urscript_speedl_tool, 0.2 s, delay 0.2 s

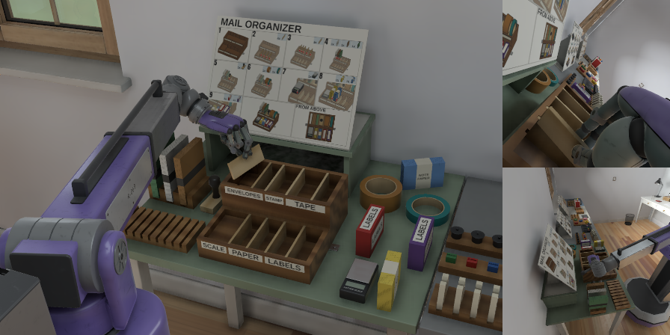R -79 868 1417, 30 92 -24, 87 -37 -34, 3, tips 16 39 122, 23 60 122, 7 55 122, -8 29 66, -17 31 58. Base. Camera 1822, -4 54 84, 100 7 0

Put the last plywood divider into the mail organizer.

speedl(in_tool([-0.002, -0.006, 0.002, -0.06, 0.10, -0.48]), a=5)
rq_move(255)
set_thumb([0.000, 0.000, 0.000])
set_index([0.000, 0.000, 0.000])
set_middle([0.000, 0.000, 0.000])
set_ring([0.000, 0.000, 0.000])
set_little([0.000, 0.000, 0.000])
set_base([0.000, 0.000, 0.00])
